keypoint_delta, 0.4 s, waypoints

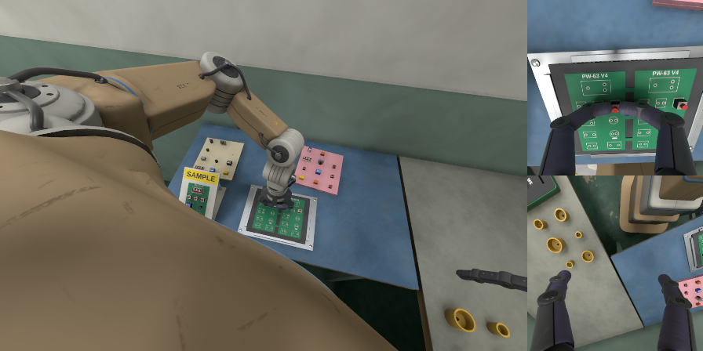R 413 375 -26, 0 100 0, -77 0 64, 126, tips 0 -74 146, 0 74 147. L 39 639 254, 0 100 -1, 97 -1 -22, 7, tips 0 12 129, 0 -11 130. Base. Head 40 59. Camera 653, 0 86 52, 100 0 0

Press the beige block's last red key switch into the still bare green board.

R500500500t500500500i500500500 L500507500494501501507501498t500485491i500525481 E499500
